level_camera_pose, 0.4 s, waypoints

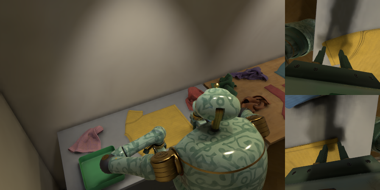R 289 1115 949, 0 100 -1, 40 -1 -91, 32. L 30 1114 753, 0 100 1, -40 -1 91, 42. Base. Camera 1152, -4 64 77, 100 6 0
R572779487500600499540499409032 L508779438500600501460499591042 B500500500

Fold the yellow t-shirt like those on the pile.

R573784487 L508784438
